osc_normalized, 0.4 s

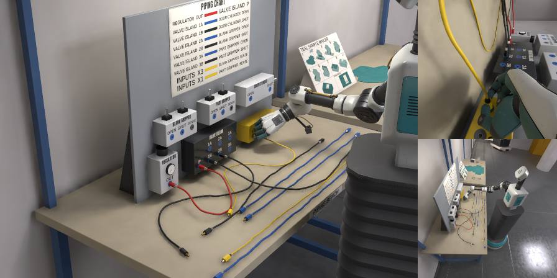R 563 -471 49, 75 -16 -65, 20 98 0, 3, tips 19 34 106, 19 58 108, 6 45 63, -10 43 56, -22 42 51. Base. Camera 9 1554 963, 32 -86 -40, -94 -35 -1

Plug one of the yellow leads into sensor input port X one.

[0.017, -0.001, 0.007, 0.003, 0.000, -0.054, 1.00, 0.000, 0.000, 0.000, 0.000, 0.000, 0.000, 0.000, 0.000, 0.000, 0.000, 0.000, 0.000, 0.000, 0.000, 0.000, 0.000, 0.000, 0.000]
